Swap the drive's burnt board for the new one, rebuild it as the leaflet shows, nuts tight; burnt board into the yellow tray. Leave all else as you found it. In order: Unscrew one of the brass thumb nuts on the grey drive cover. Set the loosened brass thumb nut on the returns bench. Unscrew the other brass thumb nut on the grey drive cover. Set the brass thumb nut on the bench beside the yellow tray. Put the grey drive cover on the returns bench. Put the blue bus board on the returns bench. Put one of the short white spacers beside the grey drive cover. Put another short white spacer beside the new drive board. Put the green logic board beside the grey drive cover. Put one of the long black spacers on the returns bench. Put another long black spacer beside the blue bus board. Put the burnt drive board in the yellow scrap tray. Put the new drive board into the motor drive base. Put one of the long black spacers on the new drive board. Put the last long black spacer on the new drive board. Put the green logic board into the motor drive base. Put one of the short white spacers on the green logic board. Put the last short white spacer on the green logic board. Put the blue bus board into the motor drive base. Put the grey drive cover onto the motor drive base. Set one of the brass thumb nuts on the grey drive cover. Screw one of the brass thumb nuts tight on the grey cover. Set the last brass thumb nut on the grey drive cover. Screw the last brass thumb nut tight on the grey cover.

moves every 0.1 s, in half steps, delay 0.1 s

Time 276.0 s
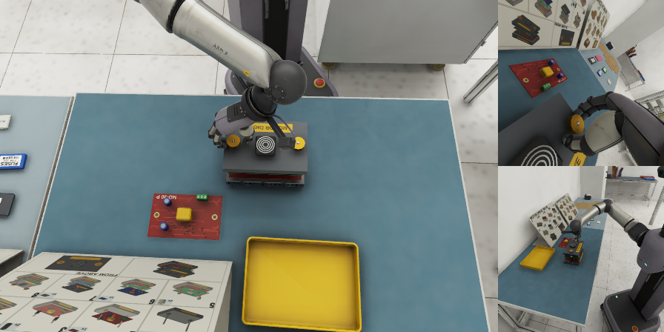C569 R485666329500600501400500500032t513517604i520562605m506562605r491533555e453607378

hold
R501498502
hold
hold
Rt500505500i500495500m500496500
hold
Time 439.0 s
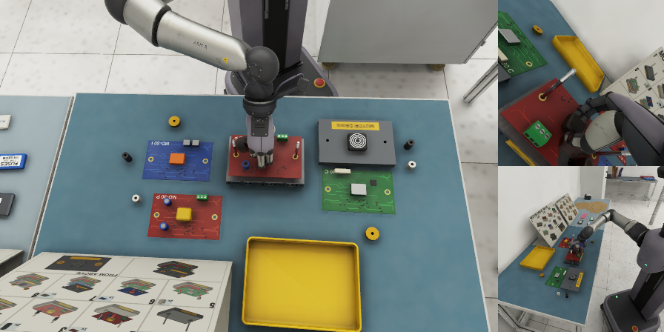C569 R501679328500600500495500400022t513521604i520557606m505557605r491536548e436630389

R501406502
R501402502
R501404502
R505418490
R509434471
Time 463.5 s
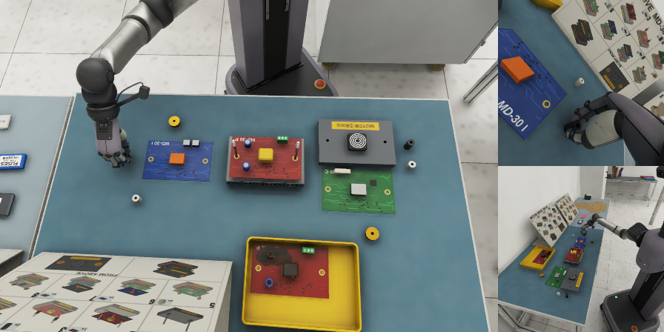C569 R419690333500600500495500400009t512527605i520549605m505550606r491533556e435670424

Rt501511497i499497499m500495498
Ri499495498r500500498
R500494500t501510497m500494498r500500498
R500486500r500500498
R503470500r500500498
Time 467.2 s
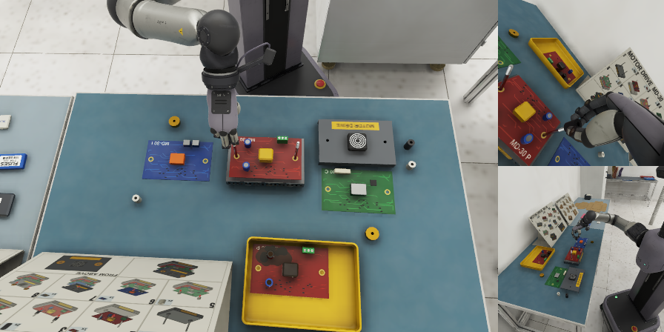C569 R484659329500600500495500400007t514530604i520550605m505549606r491536547e431642398

R501514502
R503514500
R503514500
R503514500
R500514500
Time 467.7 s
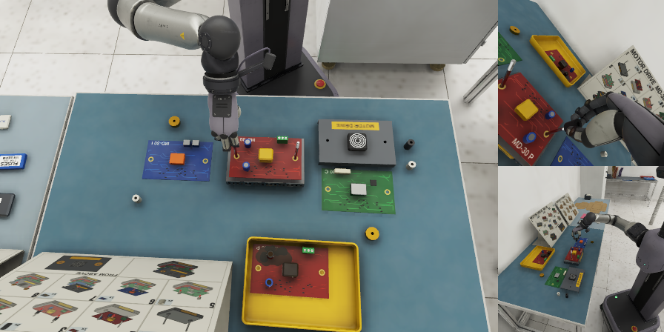C569 R485662329500600500495500400007t514530604i520550605m505549606r491536547e431643399

R500512500
R500512500
R501510502t499510497m500494497
R501510502t499508497i499495498m500495497
hold
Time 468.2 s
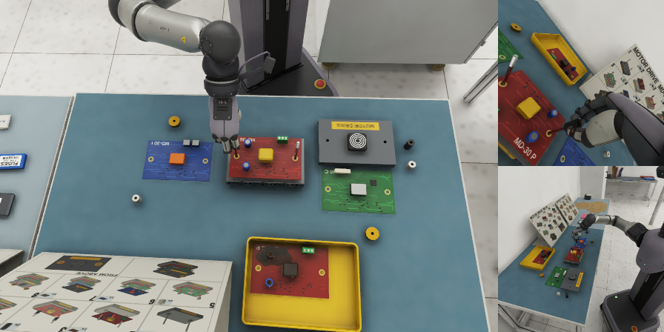C569 R484665329500600500495500400007t513530604i520549605m505549606r491536547e430644400

Rm500495498
Ri499496499
hold
hold
R502510499
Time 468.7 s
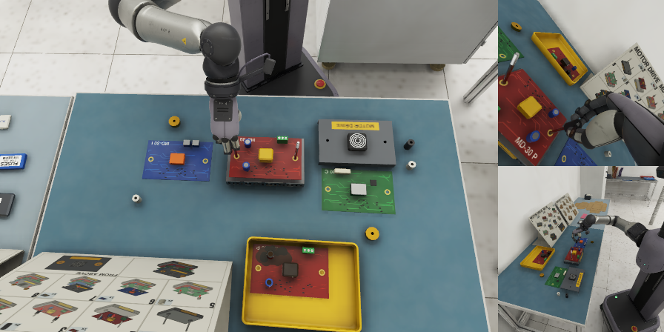C569 R484666329500600500495500400008t513529604i520549605m505549605r491536547e430644400

R500522500
R500540500
R501554502
R501560502
R501558502
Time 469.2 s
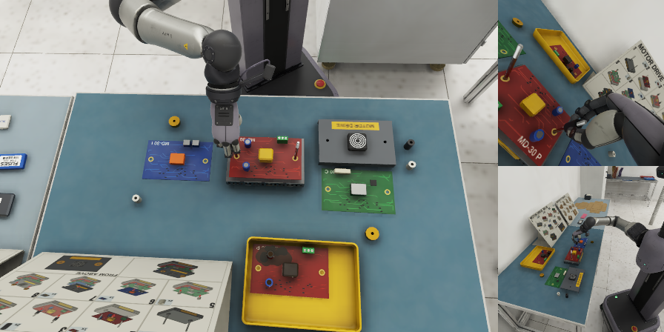C569 R484671329500600500495500400008t513529604i520549605m505549605r491536547e430645401

R501544502
R500530500
hold
hold
Rt501510497i499495498
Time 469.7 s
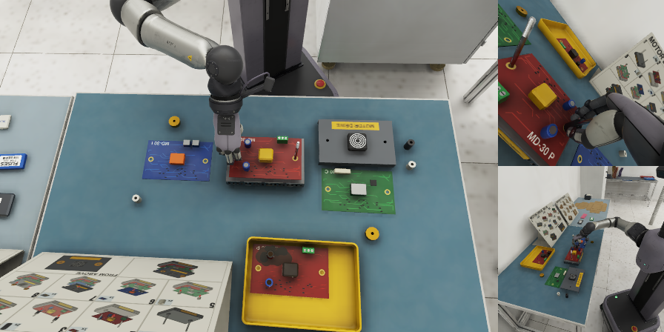C569 R484680329500600500495500400008t513529604i520549605m505549605r491536547e430647403

hold
hold
Rt500505499i500498499m500498499
Rt499500500i500500501m500501500
Rt500499500i500502500m500502500
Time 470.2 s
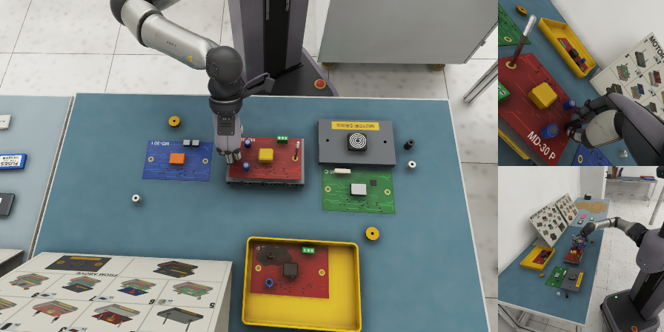C569 R484680329500600500495500400008t513529604i520549605m505549605r491536547e430647403

Rt500497500i500503500m500503500
Rt500496500i500504500m500504500
Rt500492500i500508500m500508500r500499502
Ri500508500m500508500r500499504
Rr500500505
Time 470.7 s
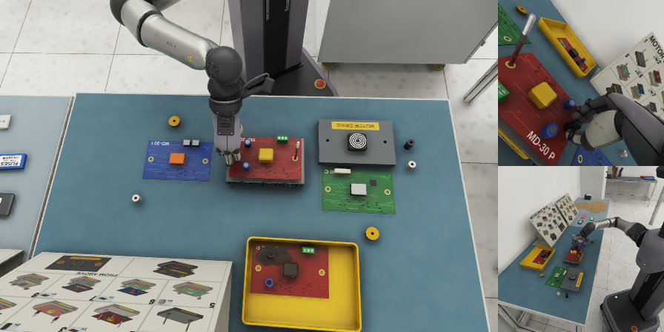C569 R484680329500600500495500400021t513522605i520556605m505556605r491535547e430647403

Rr500500505
Rr500499505
hold
hold
Rr500500501
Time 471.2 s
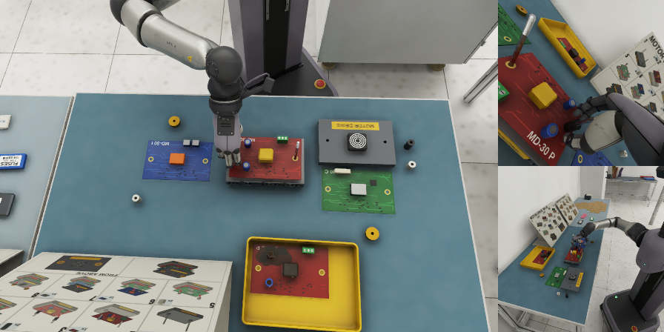C569 R484680329500600500495500400028t513519605i520560605m505560605r491534555e430647403

R503498500r500500501
R503490500
R503478500
R501456502
R501432502
R501414502
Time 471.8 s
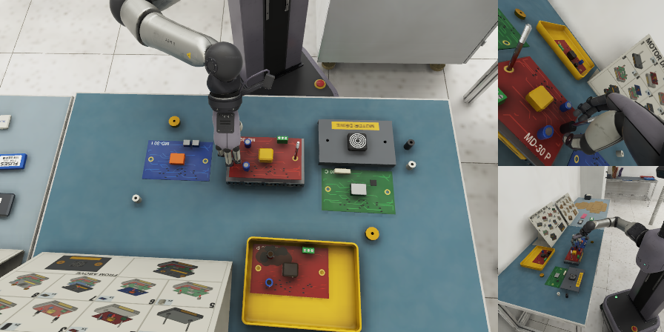C569 R484674329500600500495500400028t513519605i520560605m505560605r491534556e430646402

R503406500
R513414502
R531430505
R561454505
R594474507
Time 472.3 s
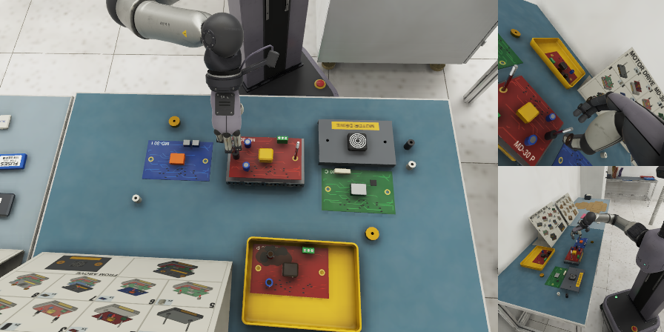C569 R488659329500600499495499400028t513519605i520560605m505560605r491534556e431639396

R623490509
R638496512
R644500512
R645500513
R645500513
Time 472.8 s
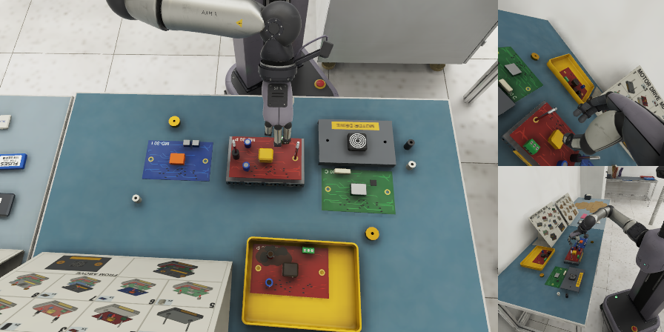C569 R512657331500600500495500400028t513519605i520560605m505560605r491534556e440621384

R645500513
R645500513
R646500515
R646500515
R646502515e642472468
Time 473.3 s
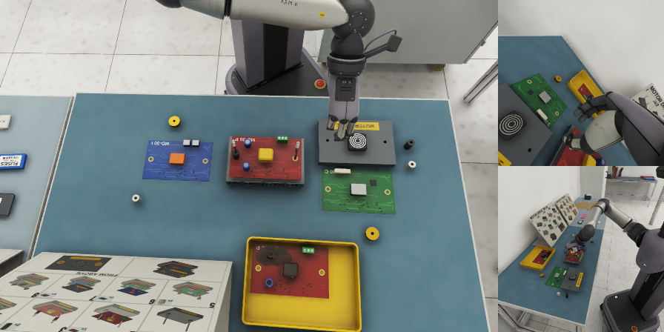C569 R541658333499600500495500400028t513519605i520560605m505560605r491534556e465603372

R645510513e640488475
R645520513e641500482
R639536513e640514489
R631554513e634528494
R611572511e616540496
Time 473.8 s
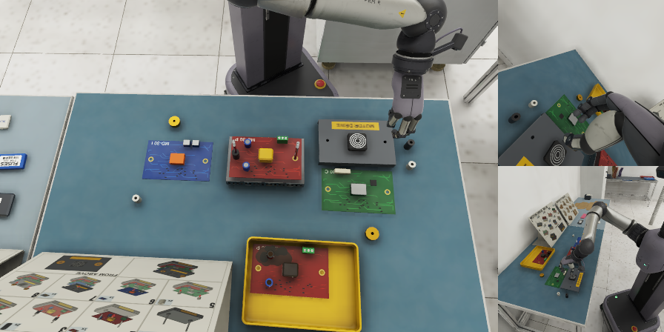C569 R570662336499600500495500400028t513519605i520560605m505560605r491534556e495599367

R583588509e592548496
R555590508e567550494
R531580505
R515558502
hold
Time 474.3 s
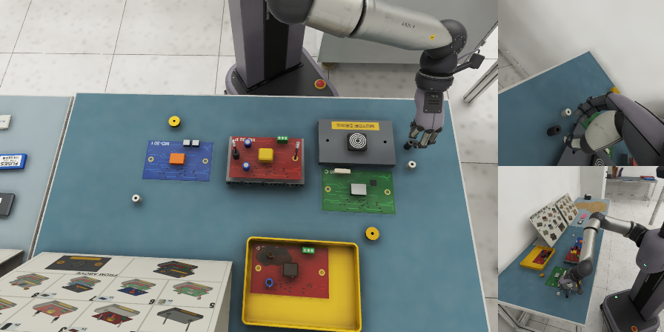C569 R584678337500600500495500400028t513519605i520560605m505560605r491534556e513608366

R501514502
R500504503500500500500
hold
hold
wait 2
R501510502
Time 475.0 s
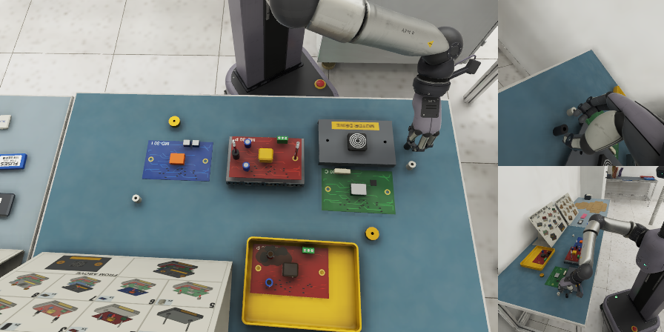C569 R585681337500600500495500400028t513519605i520560605m505560605r491534556e515610366

R501522502
R501536502
R500542500
R498538501
R498528501
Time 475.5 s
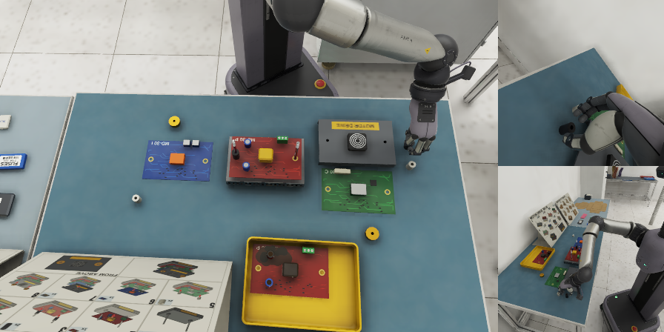C569 R585688337500600500495500400028t513519605i520560605m505560605r491534556e516613365

R500514503
hold
hold
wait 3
Rt500505500i500496500m500495500
Ri500495500
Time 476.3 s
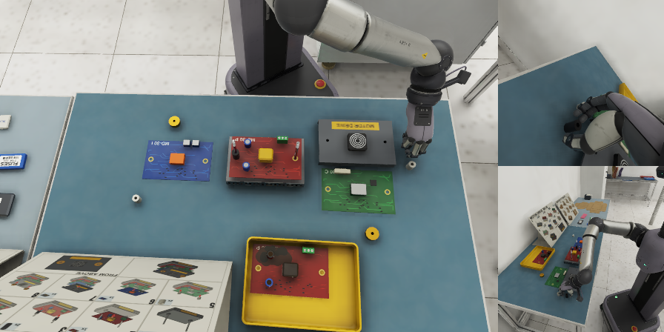C569 R584690337500600500495500400028t513519605i520560605m505560605r491534556e517614365

Rt500505500i500495500m500495500
Rt500505500i500495500m500495500
Rt500504500i500495500m500495500
Rt500505500i500495500m500495500
Rt500505500i500495500m500494500
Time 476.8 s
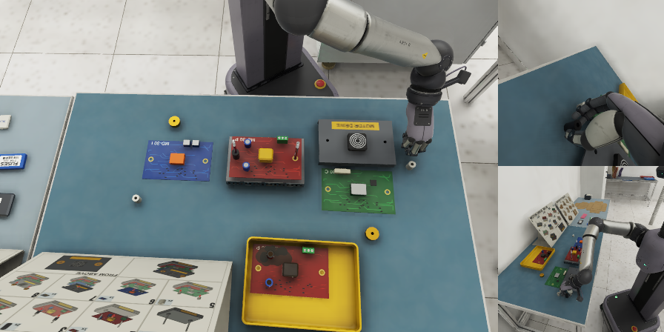C569 R584690337500600500495500400013t513526605i520552605m505552606r491534556e517614365

Rt500505500i500495500m500494500
Rt500502499i500499499m500499499
Rt500507498i499498499m500498498r500500499
Rt501512496i499496498m500496497r500500497
Rt501514495i498494498m500494497
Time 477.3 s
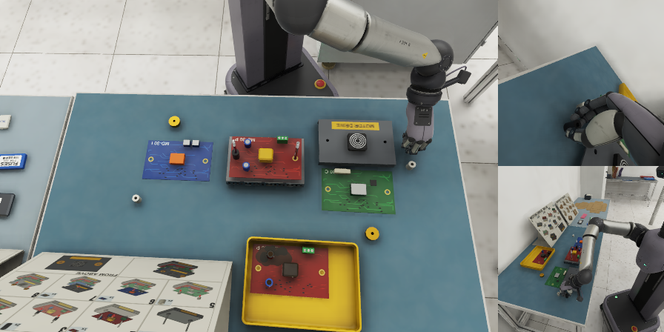C569 R584690337500600500495500400009t513528605i520550605m505550606r491534555e517614365

hold
Ri498493498m500493497r500500498
Rr500500498
R501492502t500511496r500500498
R500480500
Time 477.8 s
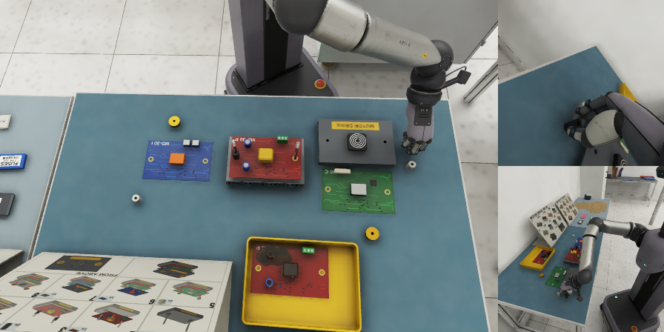C569 R584690337500600500495500400007t514530604i520550605m505550605r491534551e517614365

R498458501r500500498
R493436501e477472501
R482408500e462460502
R465390496t500512496i499493498r500501498
R442382492
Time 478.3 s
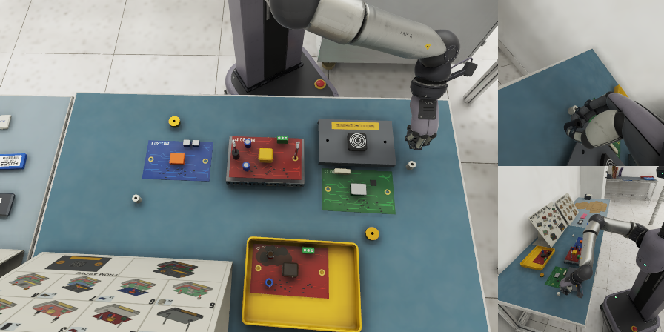C569 R583679337500600500495500400007t513529604i520550605m505549605r492534549e511607366

R420388491
R400404489e388456508
R385420487r500501499e375470509
R372440485e367486513
R365454483e364498518
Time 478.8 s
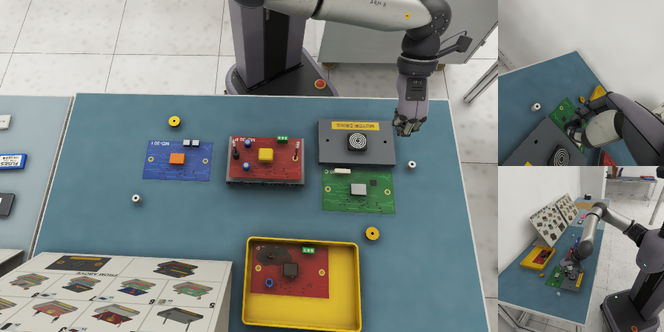C569 R567660334500600500495500400007t513529604i520549606m505549605r491535548e494599367

R361468484e362512525
R359478483e364526530
R359486483
R361494484
R375500485
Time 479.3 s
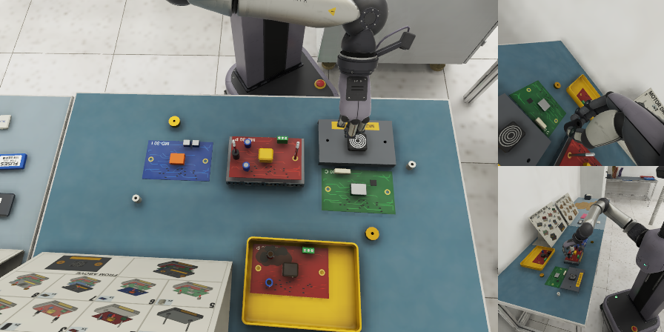C569 R539653330500600500495500400007t513529604i520549606m505549605r491536547e466602372

R394504489
R427512493
R456518496
R480516499
hold
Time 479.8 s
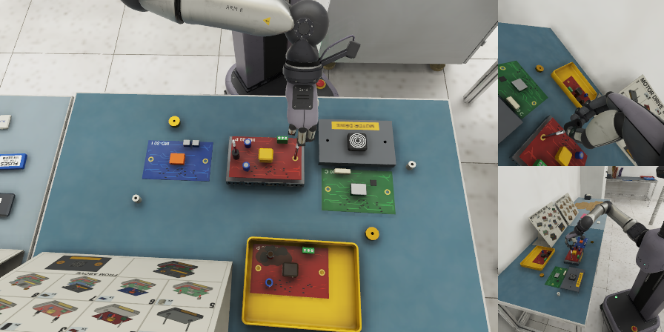C569 R519655327500600500495500400007t513529604i520549606m505549605r491536547e449611379

hold
hold
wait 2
R502502499
R502506499
R502510499
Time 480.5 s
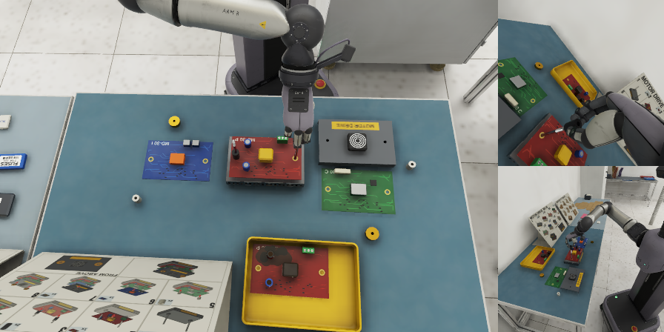C569 R518656327500600500495500400007t513529604i520549606m505549605r491536547e448612379

R501512502
R501512502
R501512502
R501512502
R501512502
